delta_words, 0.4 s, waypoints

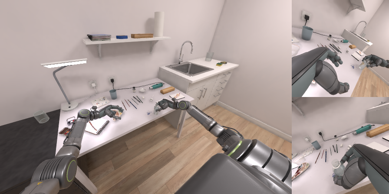R 96 590 692, -82 57 -7, -8 0 100, 22, tips 18 27 148, 18 82 149, 7 52 78, -12 49 69, -25 49 62. L -203 561 585, 88 47 0, 0 0 -100, 66, tips 18 -14 148, 28 -98 149, 8 -98 149, -12 -48 79, -26 -46 71. Head -32 34. Camera 674, 0 56 83, 100 0 0

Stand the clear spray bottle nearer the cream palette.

R left 78 up 5 near 39 tipaway 0 close 14t501517496i502485496m500500499r500500499l500500499 L right 0 tipaway 0 open 1t500500500i500500500m500499500r499500501l501500500 E502504
